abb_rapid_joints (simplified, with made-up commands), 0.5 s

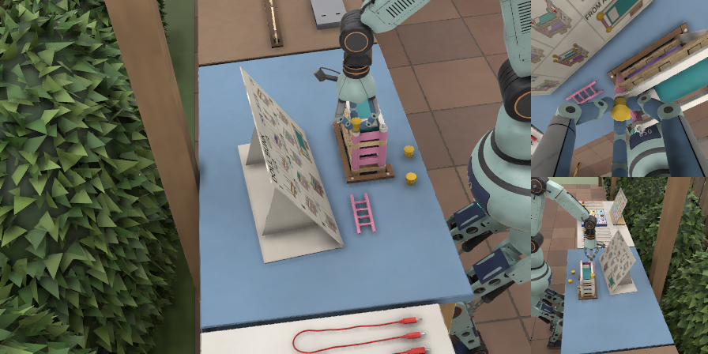R joints 11 -1 123 2 47 140, 337 -65 185, 0 -1 -100, -89 -46 0, 21, tips 0 -16 146, 16 10 146, -17 10 146. Torso joints 196. Base. Camera 548 1048 1164, 1 -70 -71, -99 8 -10
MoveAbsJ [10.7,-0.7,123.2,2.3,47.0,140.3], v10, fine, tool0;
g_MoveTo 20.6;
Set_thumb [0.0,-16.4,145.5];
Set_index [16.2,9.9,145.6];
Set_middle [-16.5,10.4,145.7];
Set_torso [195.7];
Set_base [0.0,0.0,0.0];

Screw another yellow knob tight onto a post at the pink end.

MoveAbsJ [10.9,-0.6,123.6,2.6,46.3,168.3], v10, fine, tool0;
g_MoveTo 5.8;
Set_thumb [0.0,-7.5,141.5];
Set_index [2.9,3.7,139.7];
Set_middle [-3.7,2.6,139.6];
Set_base [0.1,-0.1,0.0];
